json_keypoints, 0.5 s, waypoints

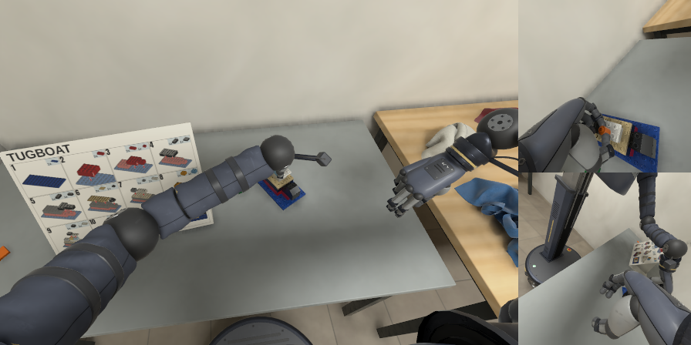R 354 -387 172, 0 0 -100, -19 98 0, 43, tips 15 18 125, 24 75 125, 6 76 126, -10 40 66, -21 39 59. L 554 -132 102, 3 0 -100, -96 27 -3, 4, tips 18 -33 106, 19 -59 108, 6 -45 63, -10 -43 56, -22 -41 51. Base. Camera 124 -10 666, 60 -8 -79, -13 -99 0
{"right": {"points": [353.8, -387.3, 292.4, 360.4, -417.9, 172.3, 348.1, -356.3, 172.4], "thumb": [14.8, 18.0, 124.7], "index": [23.7, 75.4, 125.0], "middle": [5.9, 76.2, 125.6], "ring": [-9.5, 40.0, 65.7], "little": [-21.0, 39.0, 59.4]}, "left": {"points": [550.3, -132.7, 221.9, 542.8, -129.0, 101.6, 565.9, -135.4, 102.4], "thumb": [18.3, -33.0, 106.2], "index": [18.6, -58.9, 107.9], "middle": [6.1, -45.1, 62.8], "ring": [-10.0, -43.3, 55.8], "little": [-21.6, -41.3, 51.2]}, "base": [0.0, 0.0, 0.000]}

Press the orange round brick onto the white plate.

{"right": {"points": [354.0, -387.5, 292.2, 360.6, -418.2, 172.2, 348.3, -356.4, 172.2], "ring": [-9.6, 39.4, 65.7], "little": [-20.8, 39.0, 59.4]}, "left": {"points": [552.6, -129.4, 220.6, 547.1, -126.1, 100.4, 566.4, -131.5, 101.0], "thumb": [18.7, -38.4, 103.7], "index": [19.5, -52.6, 105.0], "middle": [6.1, -45.1, 62.7], "ring": [-10.1, -43.6, 55.5], "little": [-21.0, -40.8, 51.6]}}
